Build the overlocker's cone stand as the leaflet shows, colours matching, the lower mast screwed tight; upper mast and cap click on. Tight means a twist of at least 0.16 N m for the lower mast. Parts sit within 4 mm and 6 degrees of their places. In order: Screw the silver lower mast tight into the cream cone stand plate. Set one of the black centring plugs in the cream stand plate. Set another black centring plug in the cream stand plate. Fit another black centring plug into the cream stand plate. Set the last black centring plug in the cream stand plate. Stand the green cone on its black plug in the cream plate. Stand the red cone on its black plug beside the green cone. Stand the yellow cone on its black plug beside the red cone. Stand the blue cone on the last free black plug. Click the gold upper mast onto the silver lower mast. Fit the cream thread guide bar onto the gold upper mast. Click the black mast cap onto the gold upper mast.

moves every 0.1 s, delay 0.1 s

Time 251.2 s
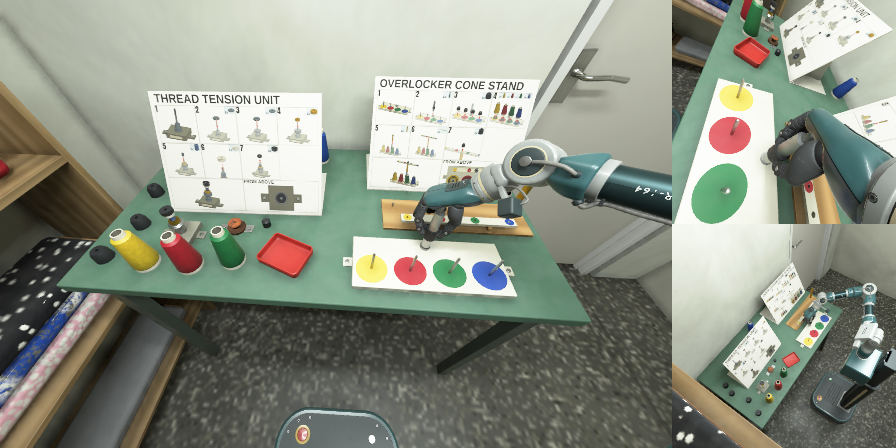C549 R551605343496600494419500559019t513525624i524561625m506557625r490543556l478542551e616539266 E503549

R497499497501507500500t500499500i500501500m500501500
R497500497500502499500t500498500i500501500m500501500
Rt501498500i500502500m500502500
Rt501498500i500503500m500503500
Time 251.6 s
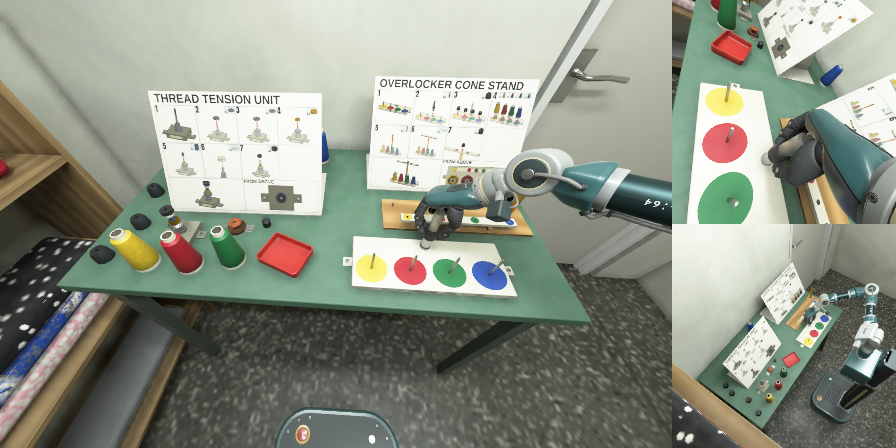C549 R551605343495600494424500564023t512523624i524563625m506559625r490543556l478542551e617539265 E503549

Rt502496500i500506500m500510500r500498502l500499501
Rt503496500i500506500m500514500r500499504l501498505
Rt502499500m500510500l500499503
R499499499501499500500t501502500m500504500r500499506l501498505
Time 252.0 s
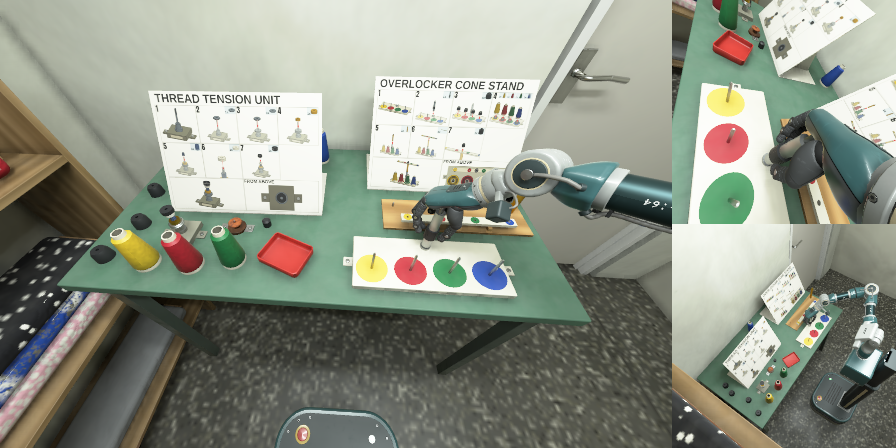C549 R550605343495600494423500564036t514519624i524569625m506571625r490541560l478540555e617539265 E503549

R499497498502497499500t501504500i500501500m500499500l500500503
R499496497502494498500r500499505l500500502
R499495496503492498500t500502500r500500502l500500502
R499494496503487498500r500500502
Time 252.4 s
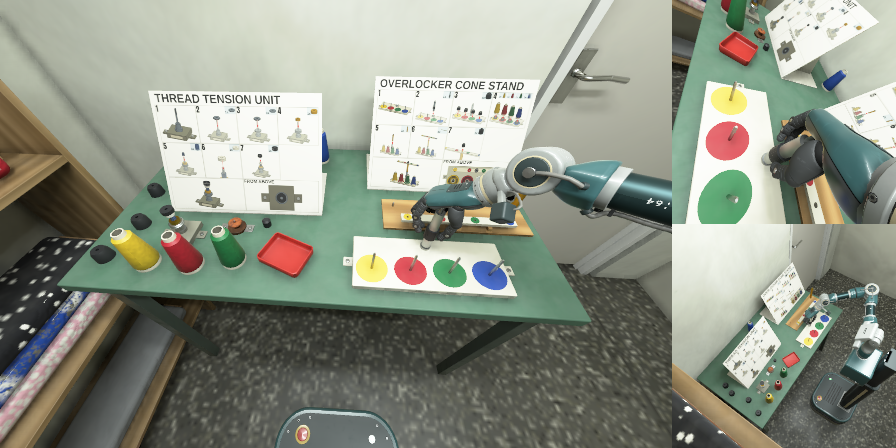C549 R551604342498600497418500558033t515523624i524570625m506570625r490540565l478540558e617539265 E503549

R499494497503476499500
R499496498502464499500e495511518
R500498498501452499500l501500501e490512528
R500499498501444500500
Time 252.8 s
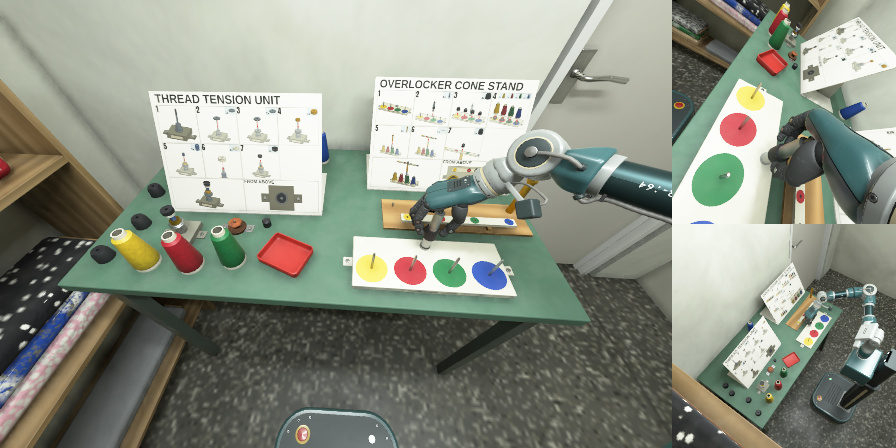C549 R551603341500600500401500511032t515523624i524570625m506570625r490540566l478540559e615543272 E503549

R499498499500441501500
R498498499500441500500
R498499499500441499500e467494542
R499500499500441499500
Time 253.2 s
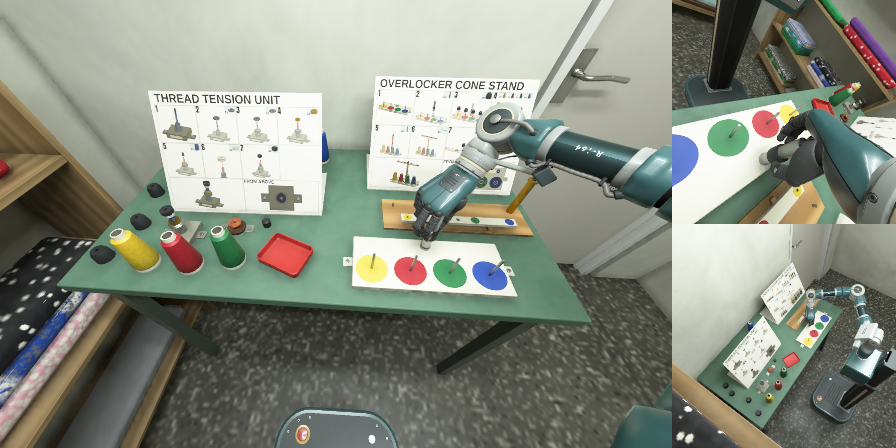C549 R551602341499600501428500430032t515523624i524570625m506570625r490540566l479540560e603542290 E503549

R500499500500441499500l500499500e466494534
R500499500500441499500
R500499500501441498500e470479520
R500499499501440498500
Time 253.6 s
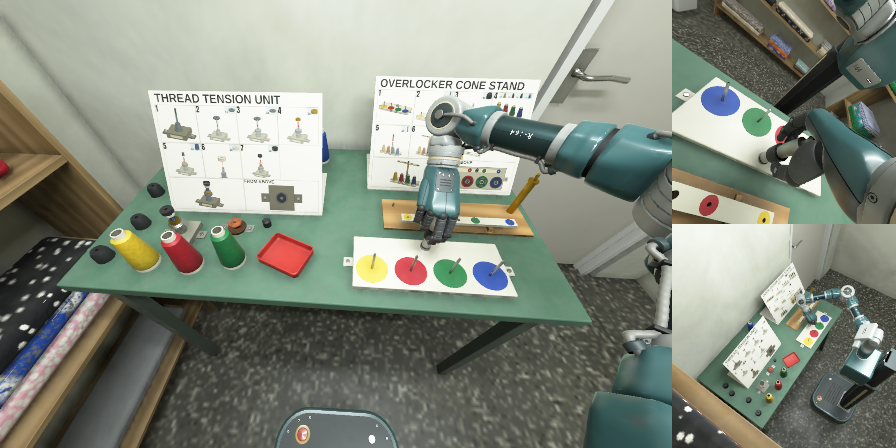C549 R551602341498600501508501400032t515523624i524570625m506570625r490540566l479539560e590538301 E503549

R500498499500440498500
R500499499500441499500
R500499500501442499500
R500499500501441499500e506489492
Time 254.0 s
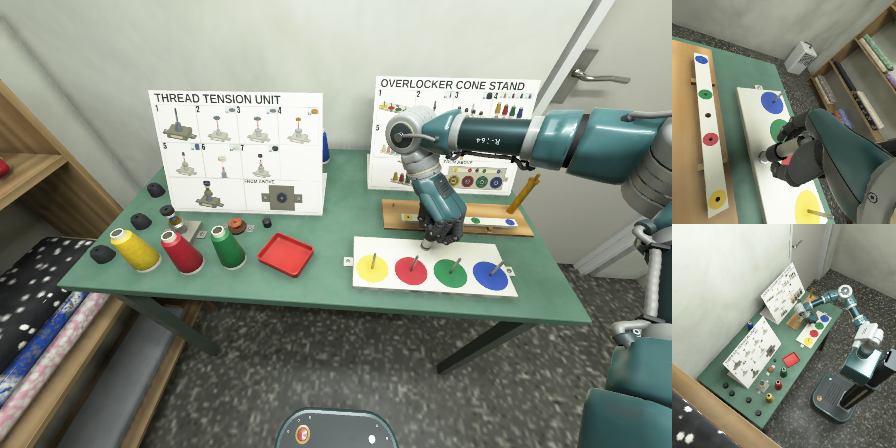C549 R551602341499600500582501443032t515523624i524570625m506570625r490540566l479539560e588534302 E503549

R499499499501441499500
R499499499500441500500
R499499499500442500500e526495475
R499500499500442500500
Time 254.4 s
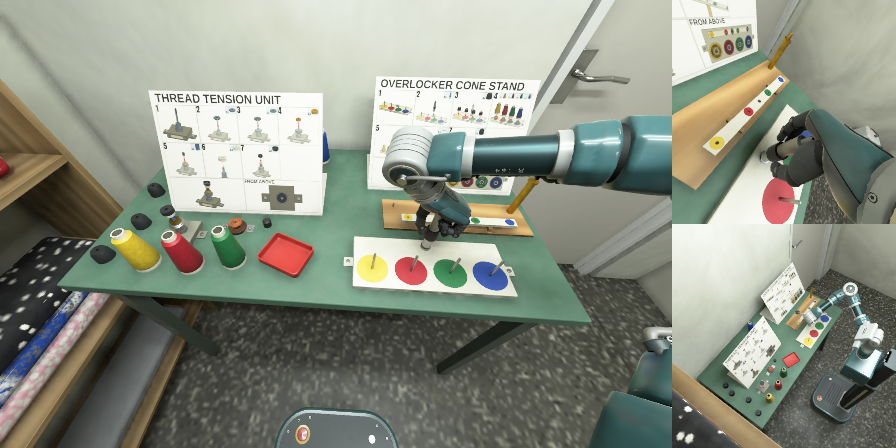C549 R551602341499600500596501527032t515523624i524570625m506570625r490540566l479539560e595530294 E503549

R498500499500442500500
R499499499501441500500e538509454
R499499498501441500500
R499500498500444501500
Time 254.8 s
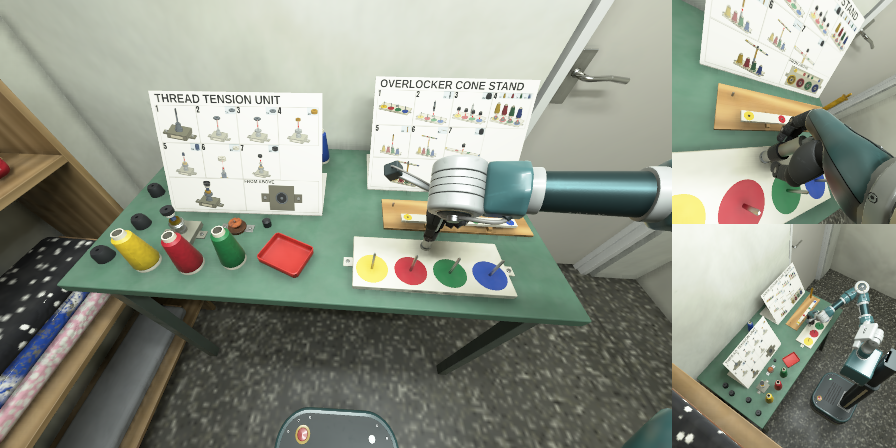C549 R551602341500600500541500591032t515523624i524570625m506570625r490540566l479539560e610534277 E503549

R499500499500449501500
R499500500501453501500t500501500i500499500m500499500
R499499500501458501500t500504500i500496500m500496500
R500499500500464501500
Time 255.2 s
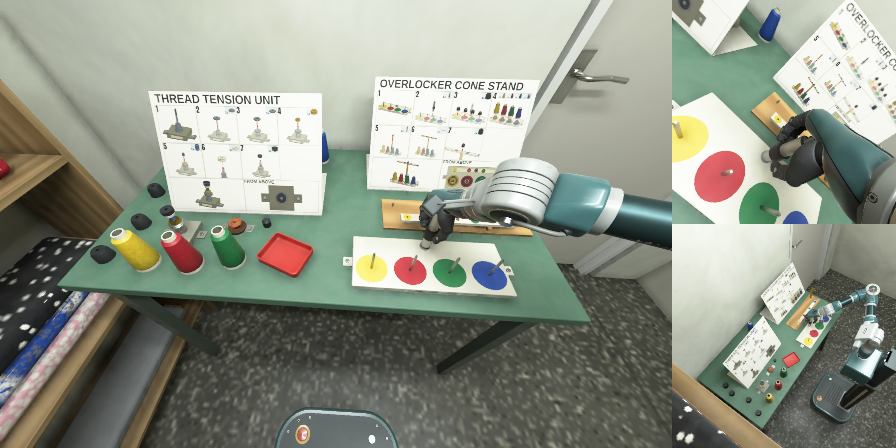C549 R550602341501600500471500596030t515524624i524569625m506569625r490540566l479539560e618541262 E503549

R500499501500479501500t500504500i500496500m500495500
R500499500501495501500t500504500i500496500m500501500
R499500499500504501500i500496500
R499500499500508501500t500499500i500496500
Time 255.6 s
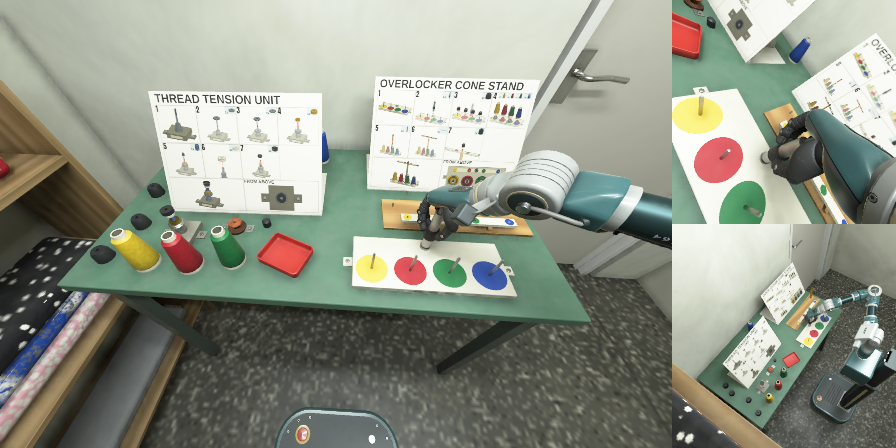C549 R551602341500600501456499590024t515528624i524565625m506568625r490540566l479539560e619542261 E503549

R499500499500517500500t500502499i499499499m500497499
R499500499500528500500t501506498i499498499m500495499r500500497l501501498
R500500499500540499500t501507499m500495499e494503519
R500499499500549499500r500500497l501500497e489506532
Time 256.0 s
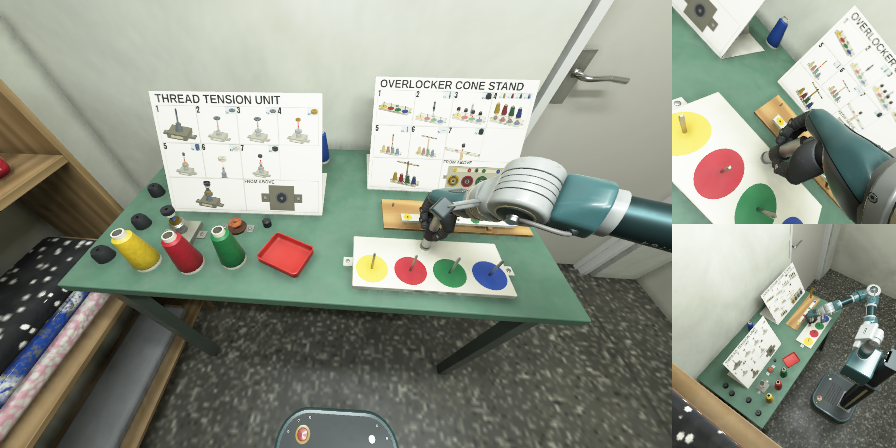C549 R551602341500600501494499600022t515529624i524565625m507567625r490540564l479540558e618542265 E503549

R500500500500554500500t500506499i499496499m500495499r500500497l500500498
R499500500500557500500t499507498i499494498m499494498r500500497l500500498e471487550
R500499499499559499500t499508497r500500497l500500498e464482551
R500499498499559499500t500510497i499494498m499493498r500500497l501501498e462485546
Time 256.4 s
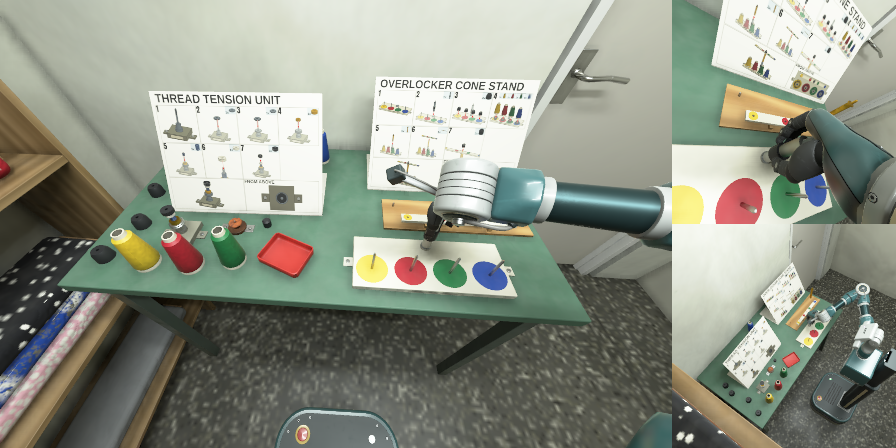C549 R551602341499600501570500572021t516530624i524564625m506567625r490540561l479540555e606538285 E503549

R500500498500559499500t500512497i499493499l501501498e462480538
R500499497500559499500t500511497m500493498r500501497l500501498e460474531
R500499497499559499500l500500498e462475524
R500499497499559500500t499511497i498493498l500501498e472488518
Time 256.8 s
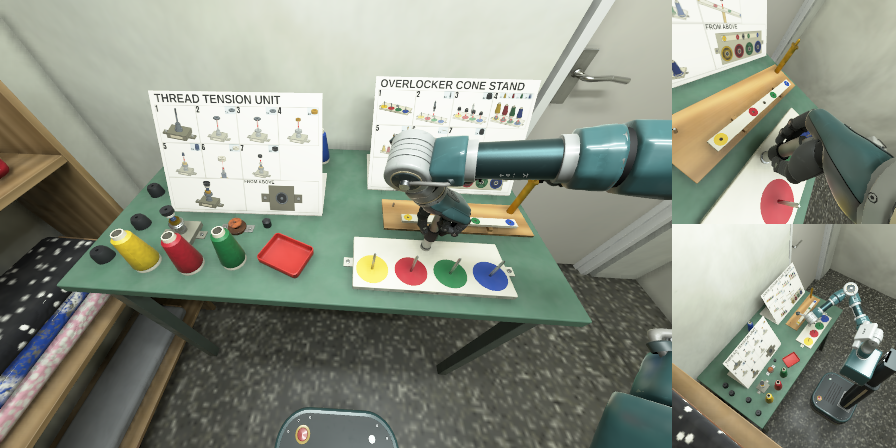C549 R551602341500600501600500492020t516529624i525564626m506565625r490540558l479541553e590529298 E503549

R500499497500559500500
R500500497500558500500m500495498r500501499l500501499
R499500498499558501500e498511505
R499500498500559501500t498513496i499495498r500501499
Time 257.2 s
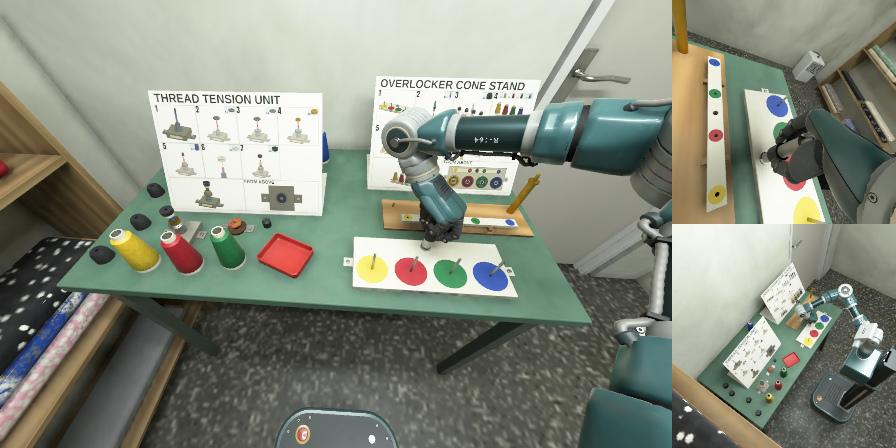C549 R551602341500600501558500419020t516528624i524563625m506564625r490541557l478542551e585531302 E503549

R499499498500559501500
R499500497500559501500
R498500498501559501500t500514496m500497499r499502499
R498499498501559501500
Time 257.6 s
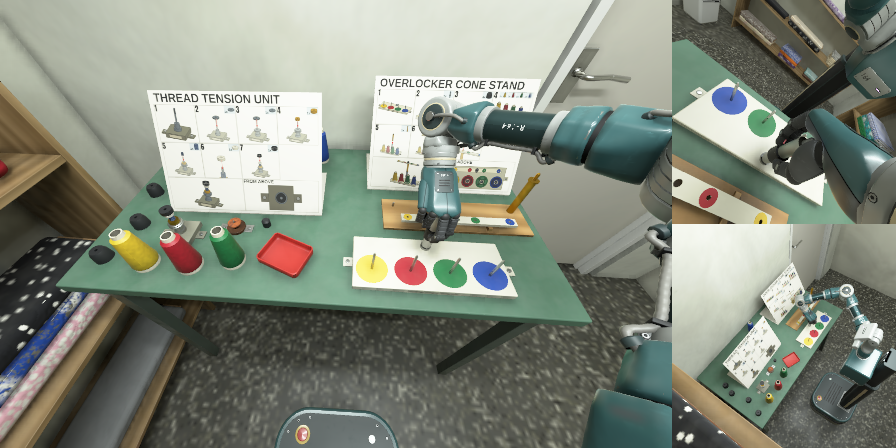C549 R551602341501600500475501403020t514528624i524562625m506564624r490542556l478542551e592535298 E503549

R498499498501559501500
R498500499501559501500
R498500499501559501500
R498500499501560501500t503514496i499497499
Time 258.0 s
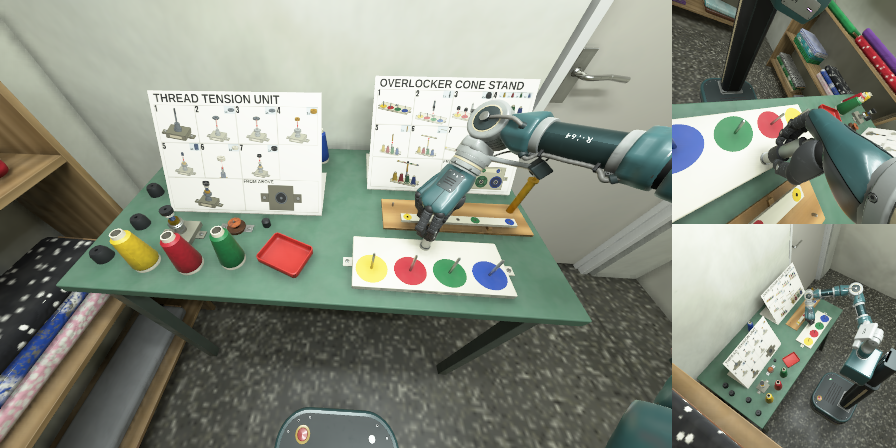C549 R551602341501600500410501457020t512528624i524562624m506565625r490543556l478542551e606537284 E503549

R498500499501558501500
R499500499502556501500
R498500499502551500500
R498499499501543501500e513505471
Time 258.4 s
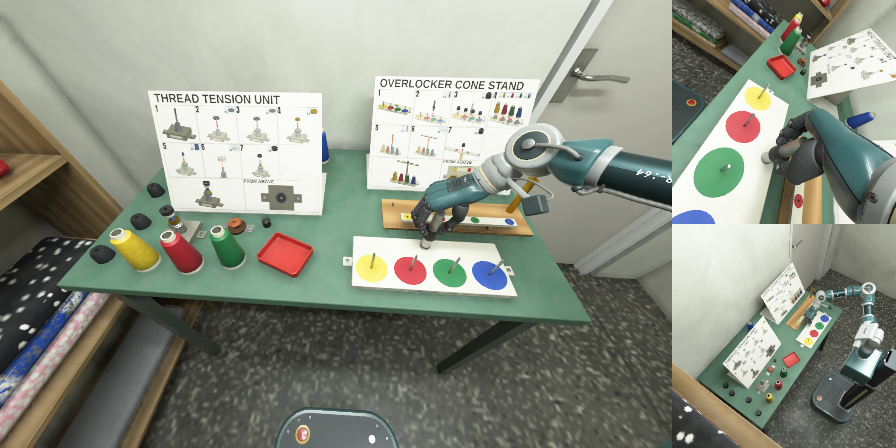C549 R551602341501600499407501536020t512529623i523563625m506566625r490543556l478542551e615536267 E503549

R498499500501532501500t502507499i500497500m500497499e510510480
R498499500502519500500t500501500i500499500m500499500
R498499500502509500500t500499500i500501500m500501500e504506493
Rt500499500i500502500m500502500
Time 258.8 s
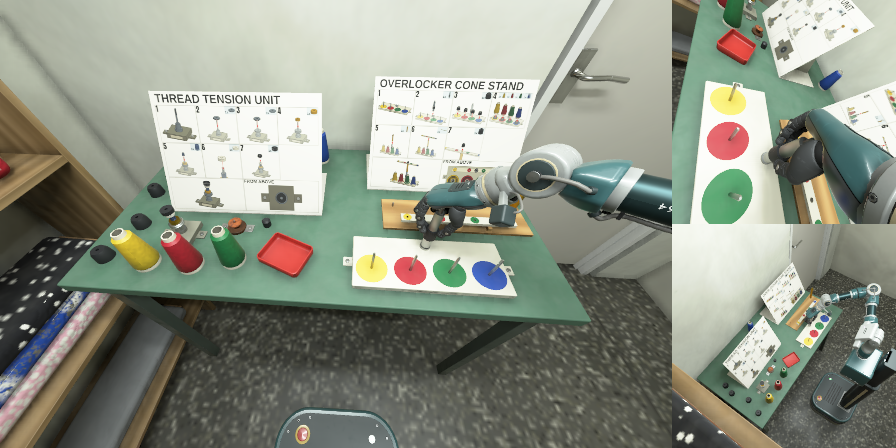C549 R551602341500600500423500564022t511527624i524563625m506566625r490543556l478542551e618539263 E503549

Rt501499500i500503500m500503500
R499499499t501498500i500503500m500503500
hold
R499499499500499500500
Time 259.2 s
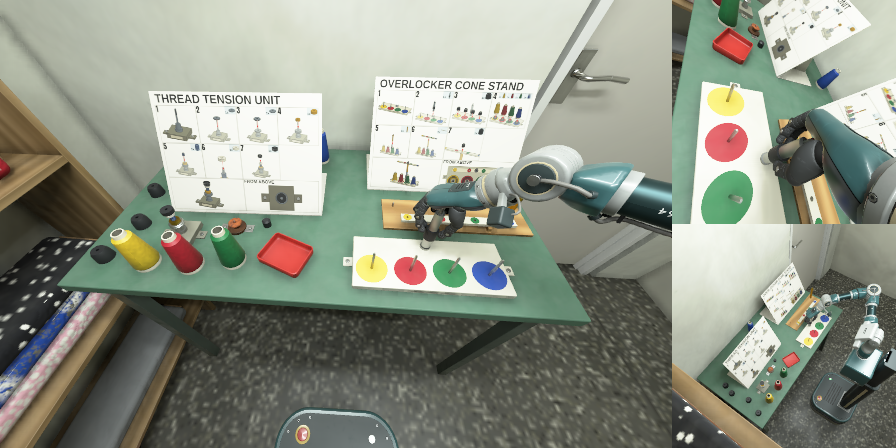C549 R551602341499600500424499565028t512525624i524566625m506569625r490543556l478542551e618540262 E503549

R499500499500496500500t501499500i500502500r500498504l501498502
R500500499500494499500t502499500i500503500l501497503
R500499499500492499500m500501500r500498507l500499504
R499499499500486500500r500500504l500499503
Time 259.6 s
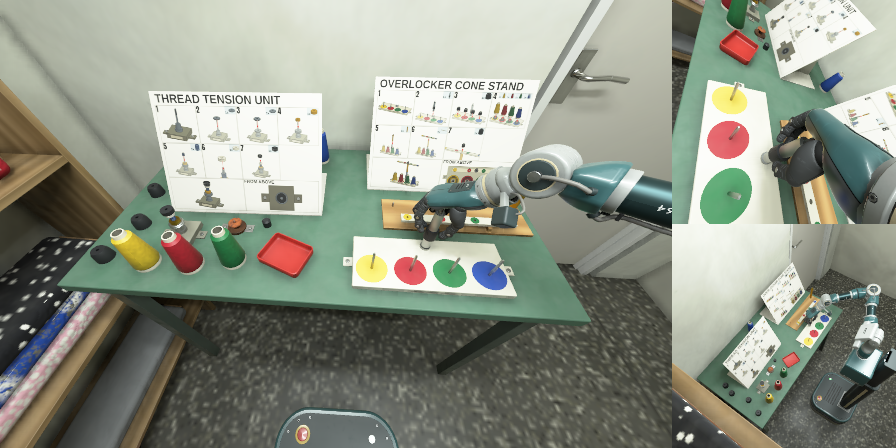C549 R551602341500600500419500558030t514524624i524569625m506570625r490541560l479539554e618540263 E503549

R499500499500476500500r500500504
R499500500500465500500t501499500l500500502
R499499500500453500500r500500502l501500502
R499499500500446500500r500500502
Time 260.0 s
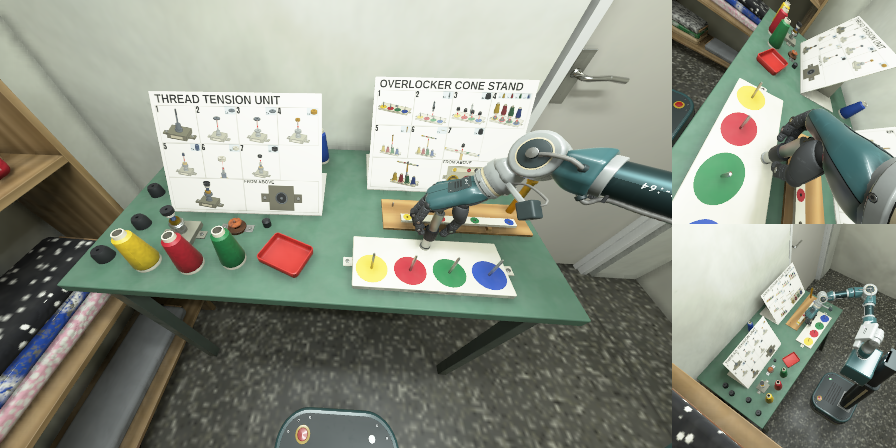C549 R551602341501600500401500512032t515523624i524570625m506570625r490541564l478539557e615542272 E503549

R498499499500442501500l501500502e475500544
R498500499500441500500
R499499499500441500500r500499501l500500502
R500499499500441499500
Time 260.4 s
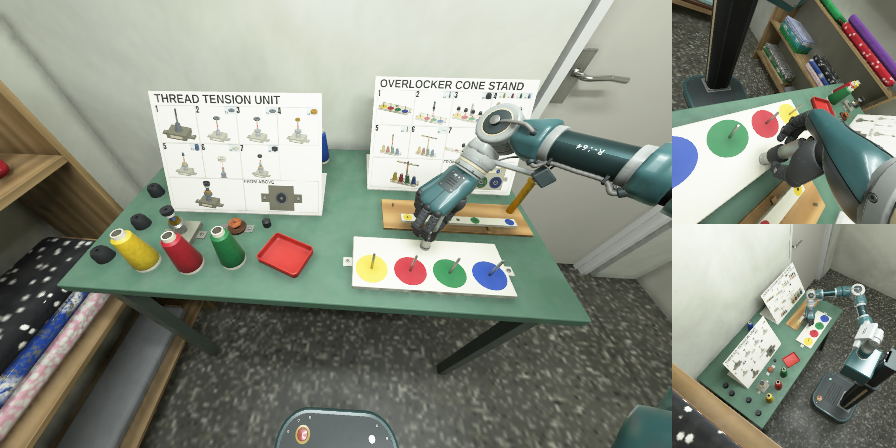C549 R551602341499600501427500432032t515523624i524570625m506570625r490541566l479539559e603542290 E503549

R500499499500441499500e467495533
R500500499500441499500
R499499500501441499500e471485521
R499500500501441498500e472474515
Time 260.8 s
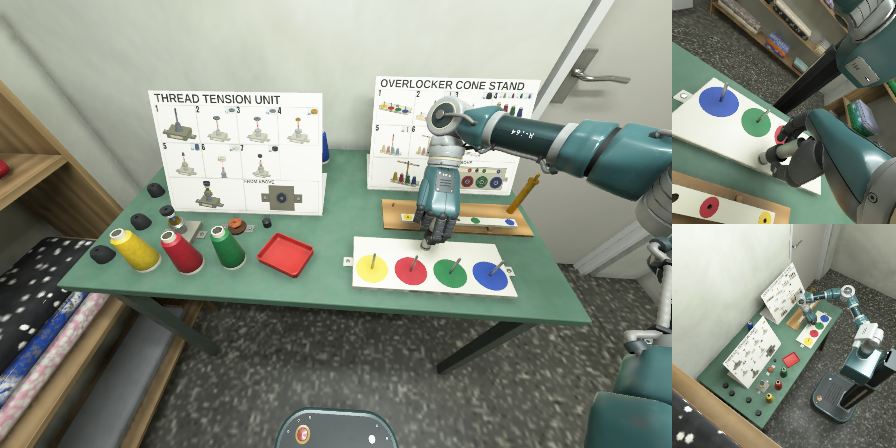C549 R551602341498600501506501400032t515523624i524570625m506570625r490540566l479539560e591538301 E503549

R500499499501441498500e479475508
R501499499500441499500
R501499500500441499500
R500499500501441499500e505488492
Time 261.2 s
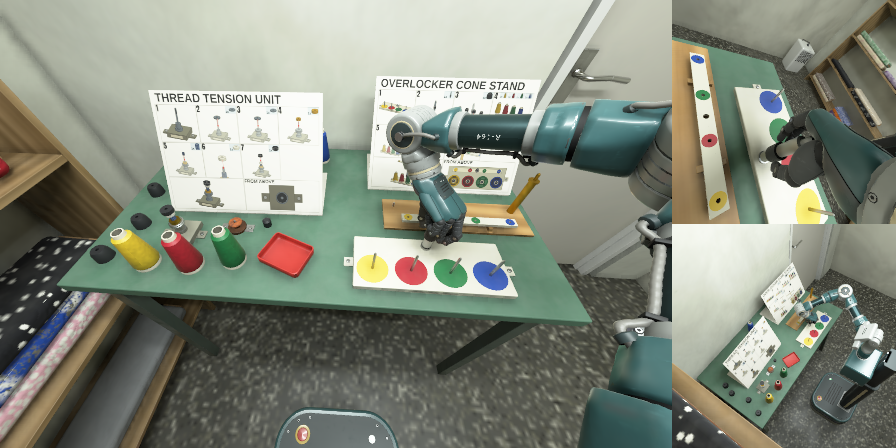C549 R551602341499600500581501441032t515523624i524570625m506570625r490540566l479539560e586531302 E503549

R499499499501441499500
R499499499500441500500
R499499499500441500500
R499499499501442500500
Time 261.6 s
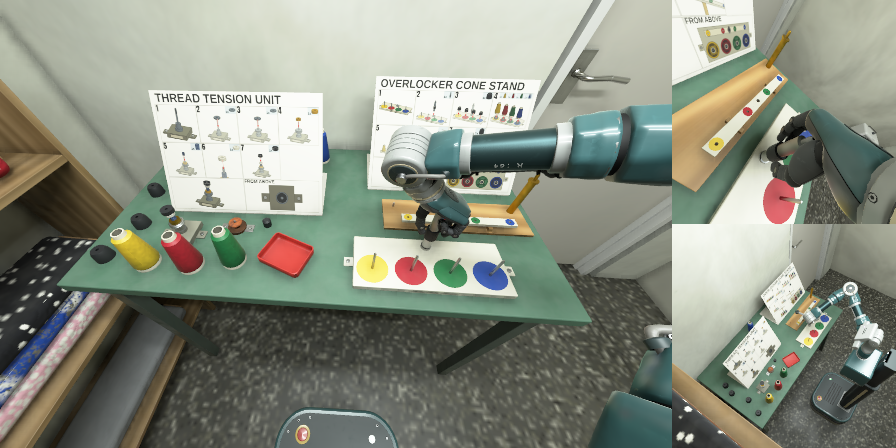C549 R551602341499600500597501525032t515523624i524570625m506570625r490540566l479539560e594527295 E503549

R499499499501442500500
R499500499500441500500
R499500499500441500500
R499500498500444501500e534520450
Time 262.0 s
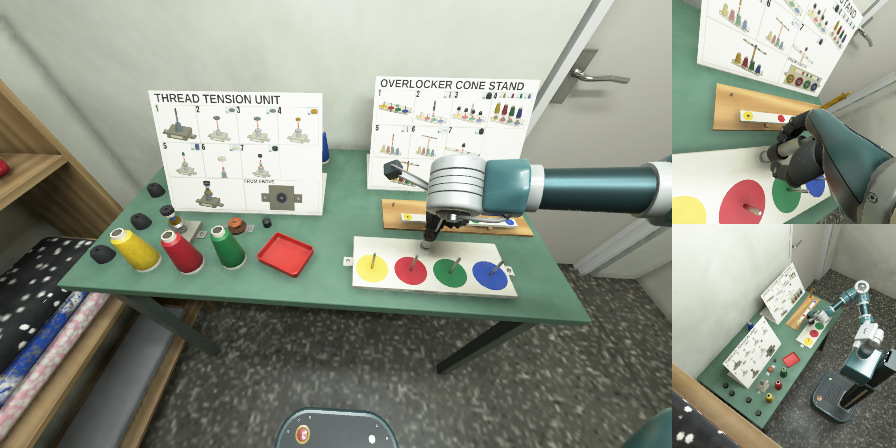C549 R551602341500600500542500591032t515523624i524570625m506570625r490540566l479539560e610532277 E503549

R499499499501450501500
R499500499501454501500t500499500i500501500
R499500500500458501500t500504500i500497500m500496500
R500499500500463501500
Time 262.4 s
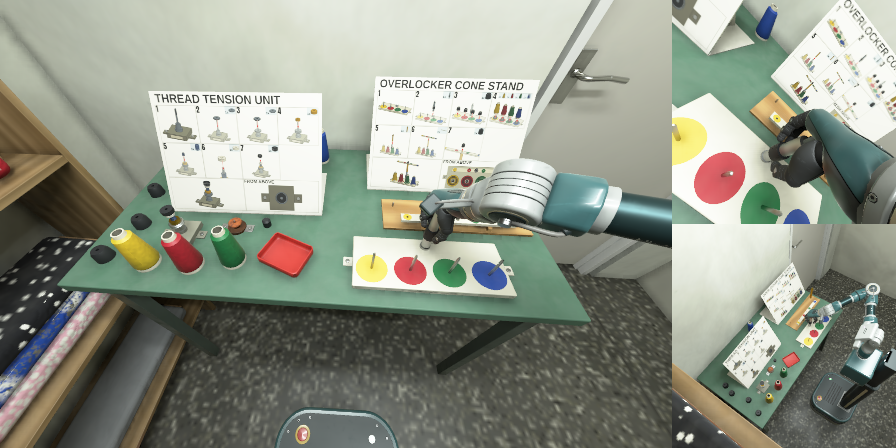C549 R551602341501600500473500596032t515523624i524570625m506570625r490540566l479539560e618539263 E503549

R500499500501476501500m500496500
R500499500501492501500t500503500i500496500m500501500
R499500499500503501500m500501500
R499500499500507501500t500503500i500497500
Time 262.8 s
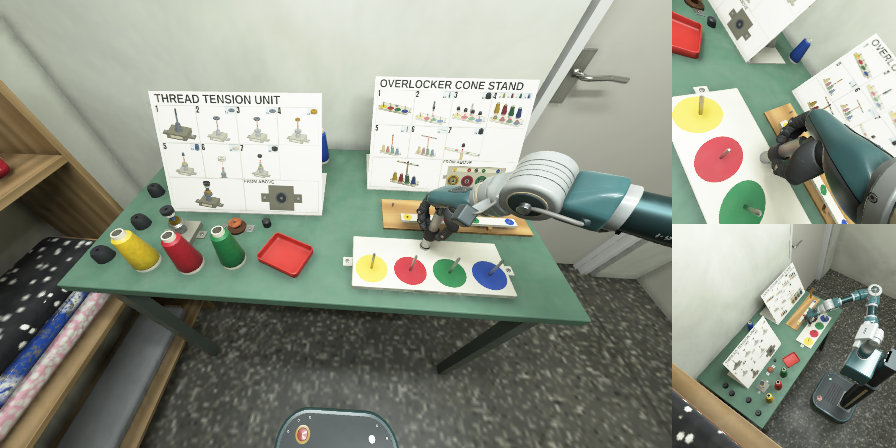C549 R551602341500600501456499590024t515527624i524565625m506568625r490540566l479539560e619540261 E503549

R499500499499515500500i500501500
R499500499499526500500t500501500i499500500m500499500
R499500500500537499500t501504499i499497499m500497499r500500498l500500498e495503517
R499499500500547499500t501506499i499495499m500496499r500500497l501500497e491508529
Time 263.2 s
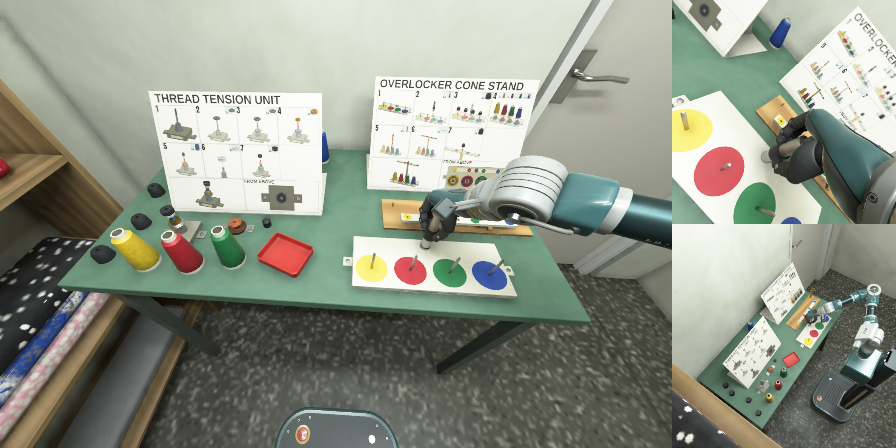C549 R551602341500600500490500600023t515529624i524566625m506568625r490540566l479539559e618540265 E503549

R499499499500553500500t501508498m500495498
R499499499501557500500t501508498i499494499r500500497l501501497
R499499499500559499500t501510497m500495498r500500497e465481551
R500499499500559499500t501511497i499493498m500495498l500500498
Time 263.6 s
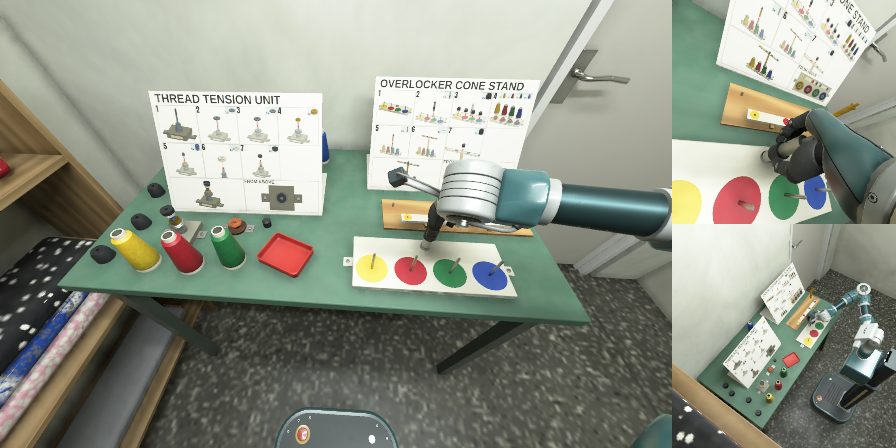C549 R551603341499600501567500575021t515530624i524565625m506567625r490540562l479540556e607538284 E503549

R500499499499559499500r500500497l500500498e462486540
R500499498499559499500t501512497i499492498m500494499l500500498e459477533
R500499498499559499500r500501497l500501498e463477525
R500499498500558499500l500501498e470485519
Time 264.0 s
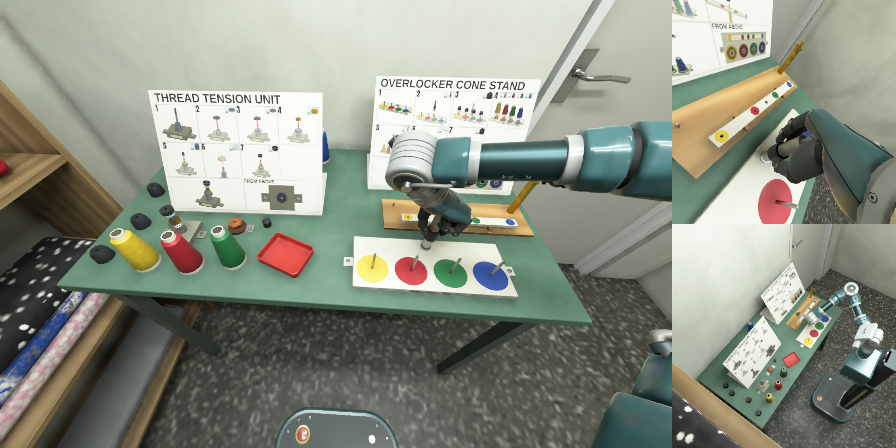C549 R551602341499600501600501496020t515530624i524565625m506566625r490540559l479540553e591529298 E503549

R500499498500558500500e478493514
R500499498500559500500r500501498
R499499497500559500500l500501499
R499499497500558500500e504511501
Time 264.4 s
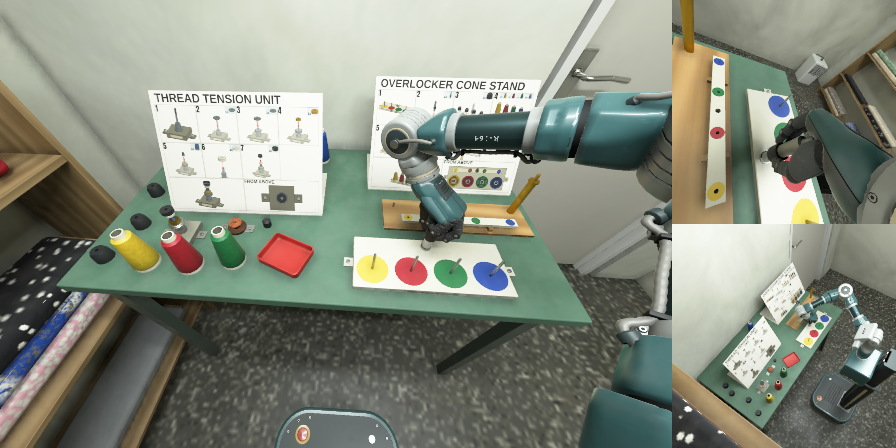C549 R551602341500600501561501421020t515529624i524564625m506565625r490541557l478541552e585529302 E503549

R499499497500558501500
R499500497500559501500i499494498m500497498r500502499
R499500497500559501500
R499500498500559501500
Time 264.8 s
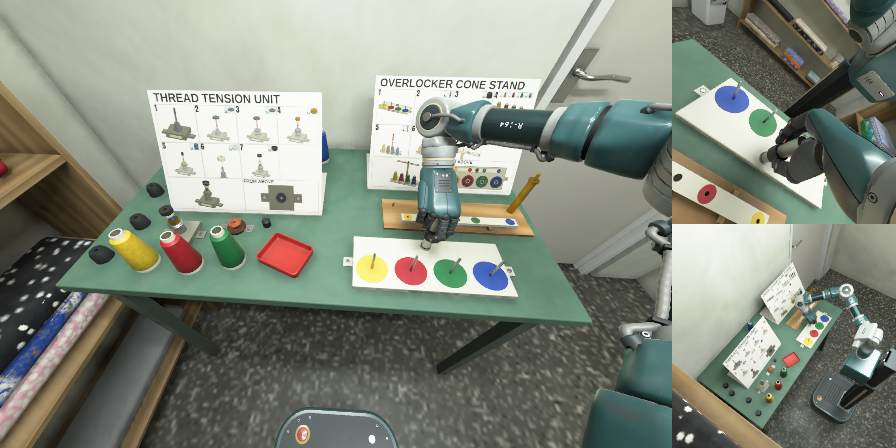C549 R551602341501600500479501402020t515528624i524563625m507564624r490543556l478542551e591533299 E503549

R499500498501559501500
R498499498501558501500
R498500498501558501500t503515496i499496499m500497500
R498500498501559500500e534509457
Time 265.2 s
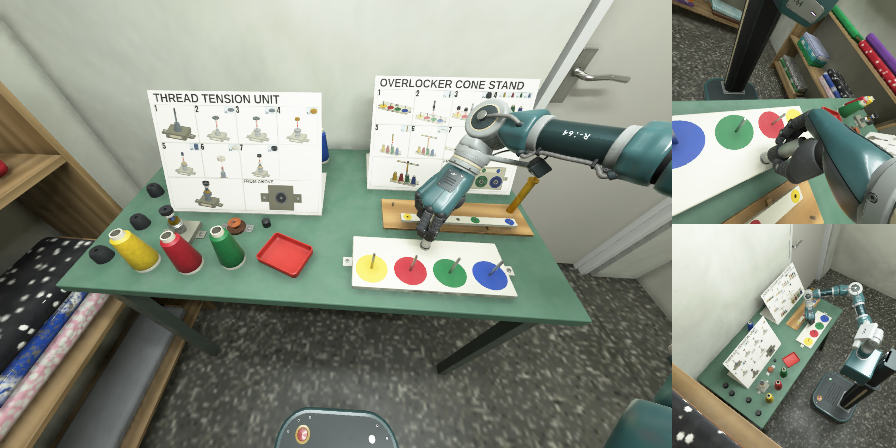C549 R551602341501600500412501453020t513528624i524562625m507565624r490543556l478542551e605535285 E503549

R498500498501558500500
R498500498501555501500
R498500498501551501500
R498500499502544501500t505514496i498495498m499496498e515509469
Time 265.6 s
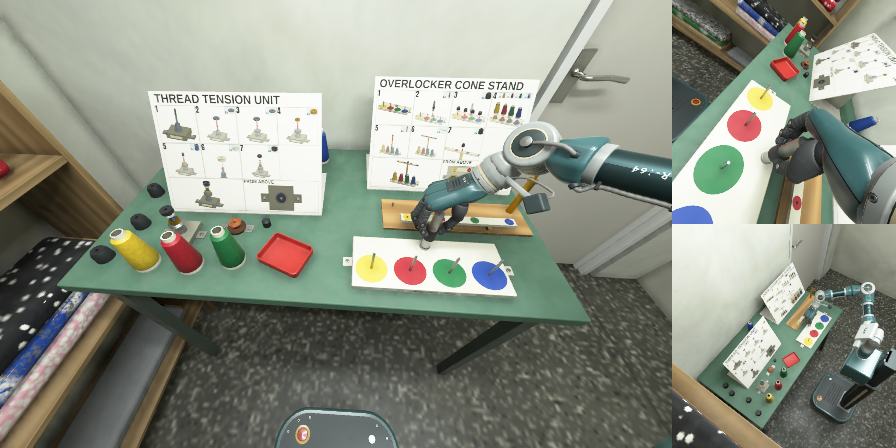C549 R551602341501600499405501532020t513529624i524563625m507566625r490543556l478542551e615536268 E503549

R498499499502535500500t504510498i499496499m500497499e512514477
R498499499502522500500t501503500i500499500m500499500
R498499499502511500500t499499500i501500500m501500500
Rt499498500i500501500m500501500
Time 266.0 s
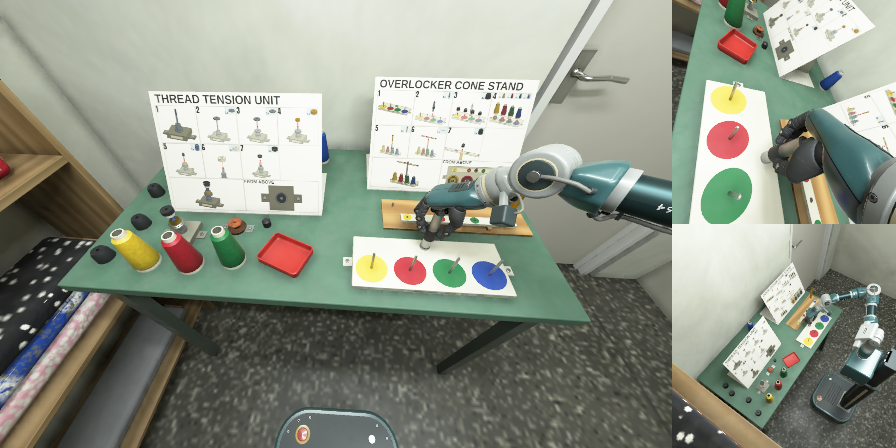C549 R551602341500600500423500564022t513528624i524564625m506566625r490543556l478542551e618539262 E503549

Rt500498500i500502500m500502500
Rt501498500i500503500m500503500
R499500499500500500500t501496500i500504500m500504500
Rt501497500i500504500
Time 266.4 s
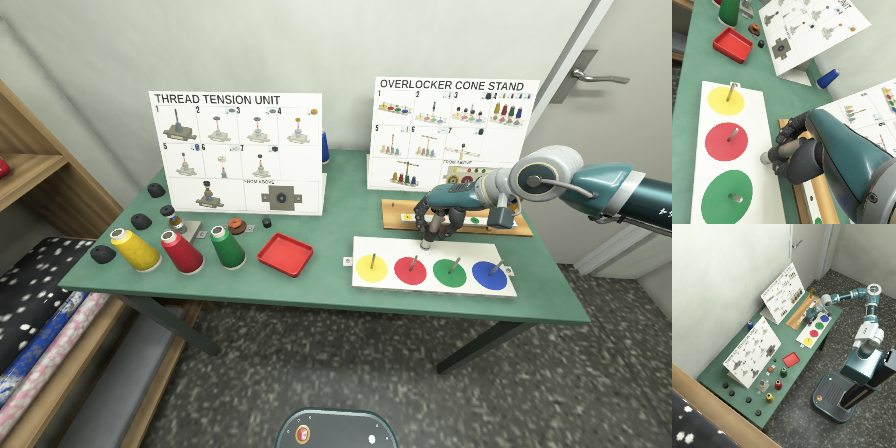C549 R551602341500600500424499565028t513525624i524567625m507569625r490543556l478542551e618539262 E503549

Rt501498500m500501500r500499502l500500503
Rt501500500r500498506l500499503
R499499499500497500500t501500500r500498504l501498506
R499499499500494500500t501500500i499501500r500498506l501499503
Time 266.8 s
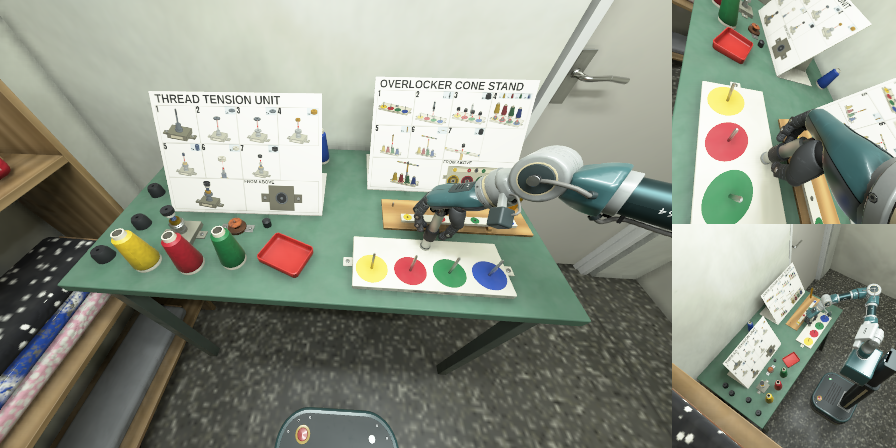C549 R551602341500600500423500563032t514523624i524569625m507570625r490541560l478540555e618539262 E503549

R499500499500493500500t501500500r500499505l500500503
R499499500501489500500l500500502
R499499499501479500500
R499500499500468499500r500500501
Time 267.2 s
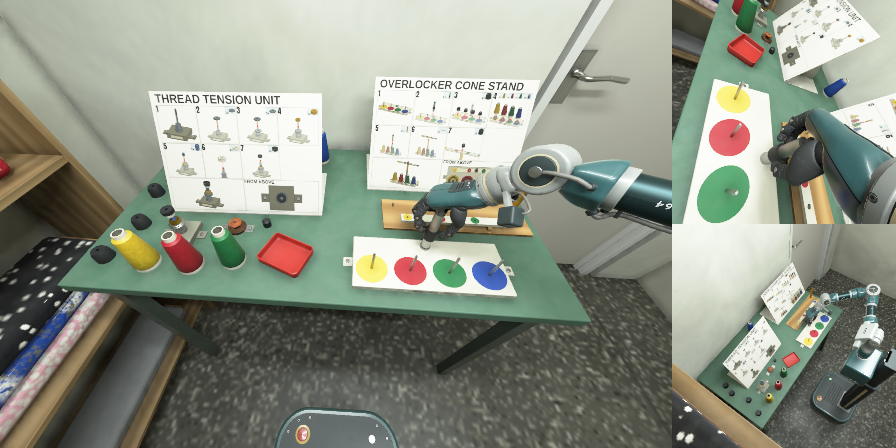C549 R551602341500600501412499547032t515523624i523570625m507570625r490540565l478540558e618541265 E503549

R499500499499456499500l500500501
R499500500500447500500
R499499500500443501500
R499499499500442500500l501499501e471499546
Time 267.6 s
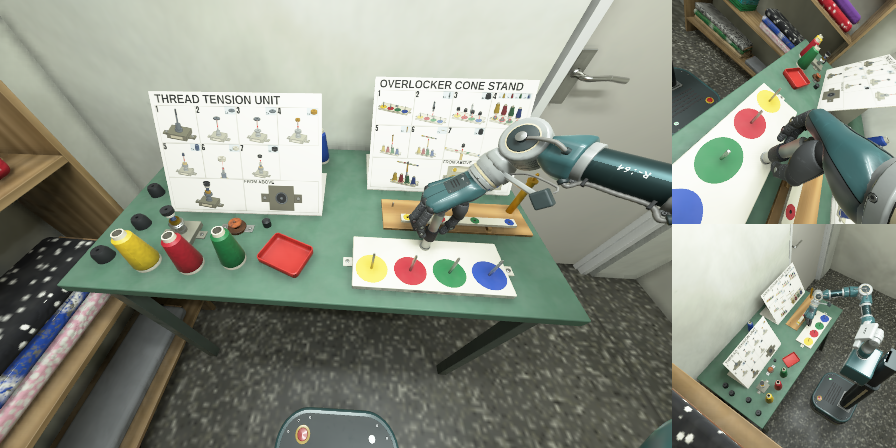C549 R551603341500600501403500476032t515523624i523570625m507570625r490540565l478540559e611542279 E503549

R499499499500441500500
R499499499500441499500
R499500499500441499500
R500499499500441499500e469495529
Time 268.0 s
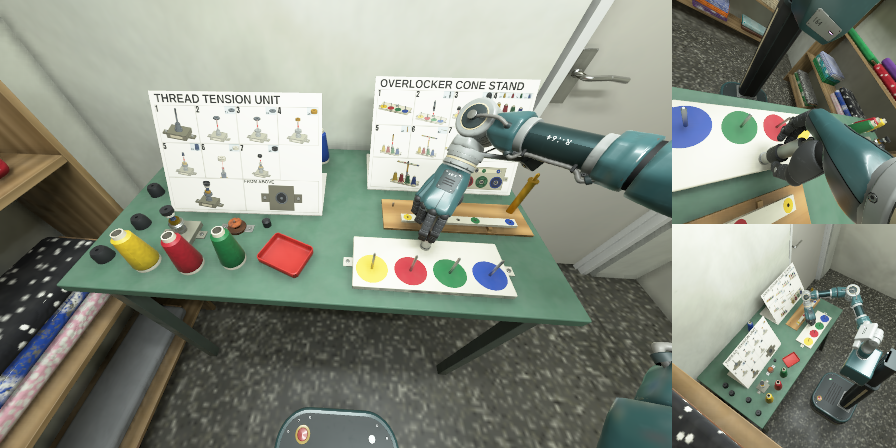C549 R551602341499600501457500410032t515523624i523570625m507570625r490540566l479539560e598541296 E503549

R500499499500441498500e469486524
R499499500501441498500e471474516
R500499499501441499500e477475510
R501498499500441499500
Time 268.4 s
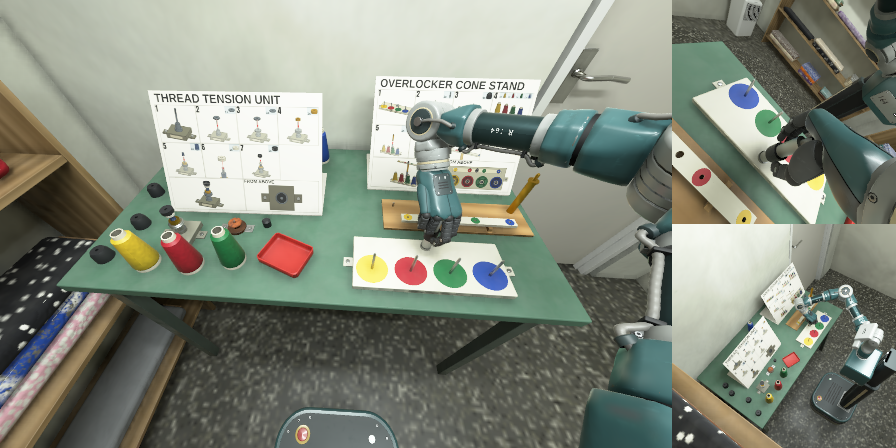C549 R551602341499600501542501409032t515523624i523570625m507570625r490540566l479539560e587533302 E503549

R501499499500441499500e495488499
R499500500501441499500
R499499500501441499500
R499499499501441499500e516491484
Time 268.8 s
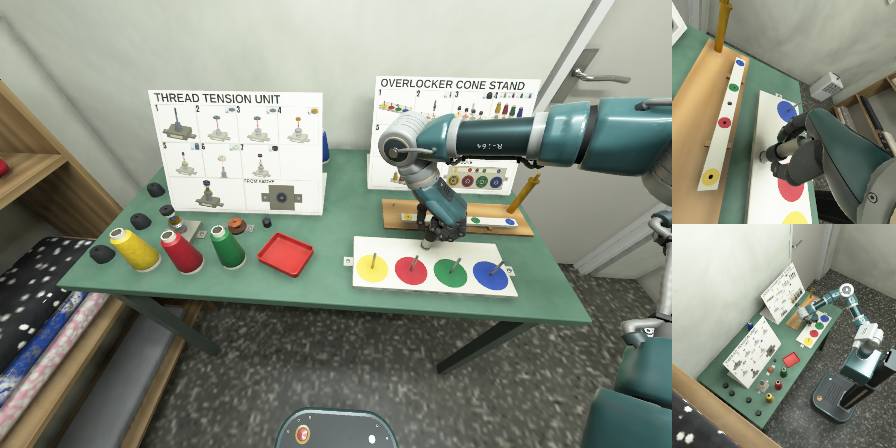C549 R551602341499600500597501475032t515523624i523570625m507570625r490540566l479539560e588528300 E503549

R499500499500441500500
R499499499500441500500
R499499499500442500500
R499500499500442500500
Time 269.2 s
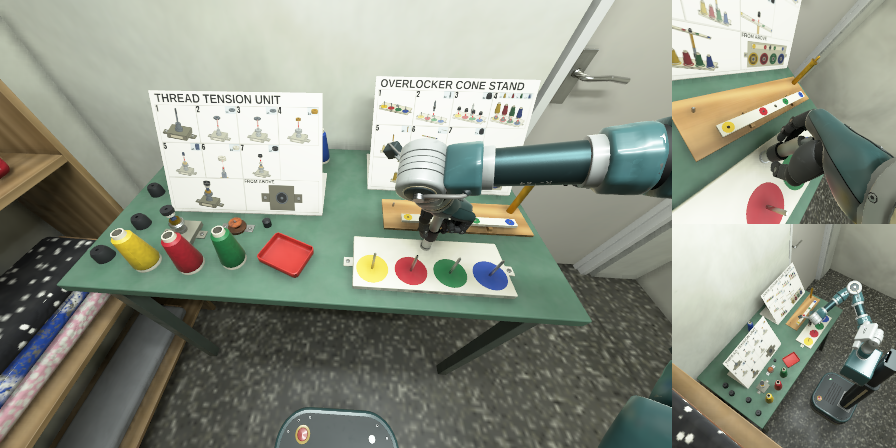C549 R551602341500600500581500559032t515523624i523570625m507570625r490540566l479539560e600527289 E503549

R499500499501441501500
R499500499501442501500
R499499498501448500500
R499500499501454501500e519515463
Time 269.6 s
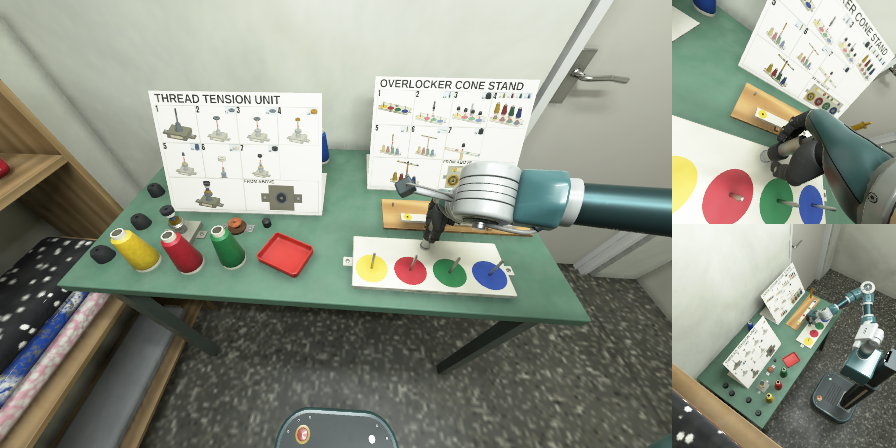C549 R551602341501600500510500599032t515523624i523570625m507570625r490540566l479539560e614536269 E503549

R499500500500457501500t500505500i500496500m500495500e514516472
R499499500500461501500i500495500
R500499500500471501500t500505500i500495500m500495500
Rt500504500i500495500m500500499
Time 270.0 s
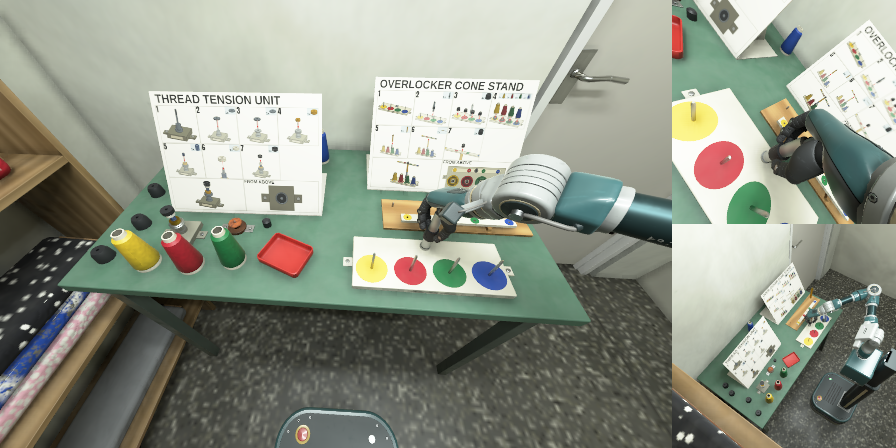C549 R551603341501600500456500590024t515528624i523566625m506567626r490540566l479539560e619540261 E503549

R499499499500500501500t500499500i500495500
R499499499500506501500t500501500i500499500m500498500
R499500499500512500500t501507498i500498499m500494499r500500499l500500499
R499500499500523500500t501509498i499497499r500500497l500500497
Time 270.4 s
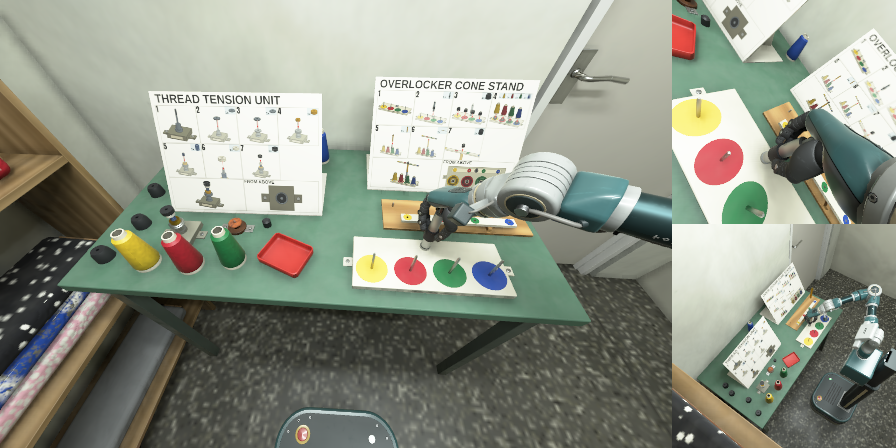C549 R551603341500600500462500593022t515528625i524565626m507567626r490540565l479539560e619540261 E503549

R499500499500534500500t501509497i499495498m500494498e496502513
R499500499500544500500t501510498r500500497l501500497e491505525
R499500499500551500500t501511497i499494498m499493497r500500497l501501497
R500499499500556499500t502512497i499493498m499492497
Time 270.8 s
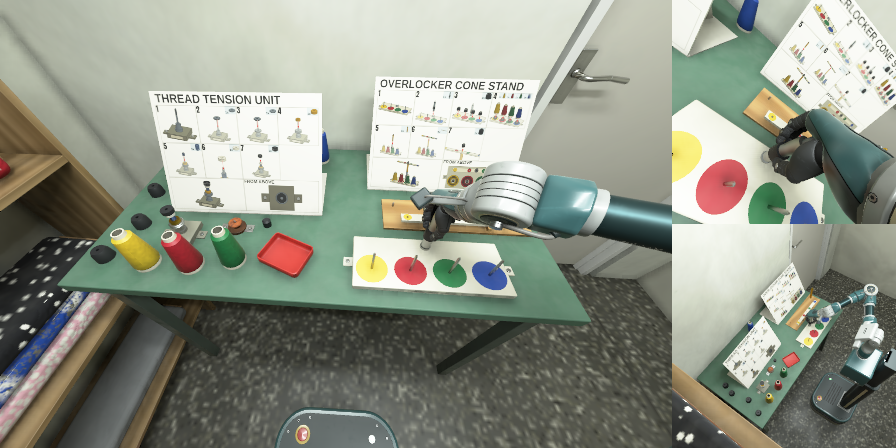C549 R551603341499600500523500597021t515530624i524564625m507566625r491540562l479539556e615540271 E503549

R499499499500558499500r499500497l500500498
R500499499500559499500r499500497l500500498e462485549
R500499499499559499500t501512496l500500498
R500499498499559499500r500501498l500501498e460480535
